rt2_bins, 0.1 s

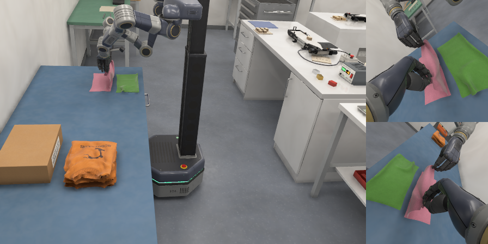R 424 -130 919, 0 3 -100, 10 99 3, 0, tips 16 45 122, 21 57 125, 5 54 124, -13 51 122, -27 53 109. L 430 61 919, 0 -3 -100, -10 99 -3, 0, tips 15 -46 122, 22 -56 126, 4 -54 124, -13 -50 122, -27 -52 109. Base. Camera 296 1975 1727, -16 -84 -52, -99 14 7

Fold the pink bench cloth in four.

0 134 128 124 128 128 128 255 128 128 128 128 128 128 128 128 128 128 128 128 128 128 128 134 128 125 128 128 129 255 128 128 128 128 128 128 128 128 128 128 128 128 128 128 128 128 128 128
